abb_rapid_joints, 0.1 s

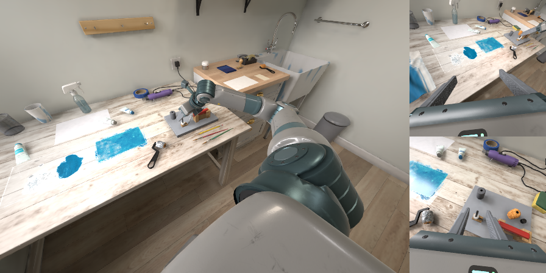R joints 39 64 -34 125 -129 79 42, 624 -381 90, 63 5 -78, 9 -100 0, 49. L joints 22 63 1 116 -82 77 -2, 563 358 184, 45 -63 -63, -62 -73 30, 128. Torso joints 603. Base. Camera 112 -55 550, 50 -48 -72, -69 -72 0
T_ROB_R: MoveAbsJ [39.1,63.6,-33.9,124.7,-129.1,78.7,41.9], vmax, fine, tool0;
T_ROB_R: g_MoveTo 49.0;
T_ROB_L: MoveAbsJ [22.5,63.1,1.5,115.7,-81.9,76.6,-1.6], vmax, fine, tool0;
T_ROB_L: g_MoveTo 128.0;
Set_torso [603.4];
Set_base [0.0,0.0,0.0];

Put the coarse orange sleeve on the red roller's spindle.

T_ROB_R: MoveAbsJ [39.1,66.7,-31.2,126.0,-128.7,78.4,44.0], vmax, fine, tool0;
T_ROB_R: g_MoveTo 56.3;
T_ROB_L: MoveAbsJ [22.5,63.1,1.4,115.7,-81.9,76.6,-1.6], vmax, fine, tool0;
Set_base [0.2,0.2,0.0];
